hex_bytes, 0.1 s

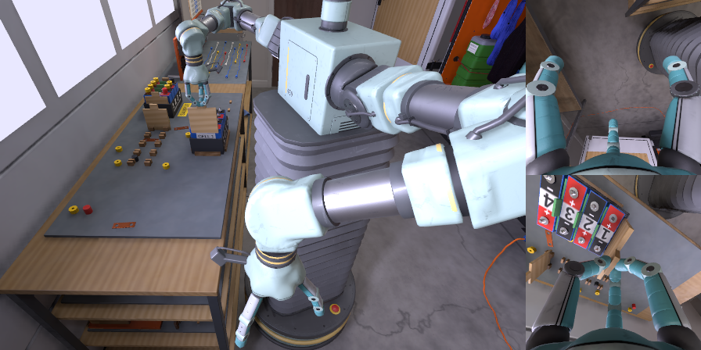R -234 477 1008, 0 100 4, -1 4 -100, 4, tips 0 -12 147, 6 7 143, -5 7 144. L 22 495 243, 0 100 0, -34 0 94, 142, tips 0 82 147, 71 -41 147, -71 -41 147. Base. Camera 729, 1 64 77, 100 -1 0

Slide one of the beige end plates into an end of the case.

8007FD84A800800800ED2800800800800800800800800800800800800800800800000800800800800800800800800800800800800
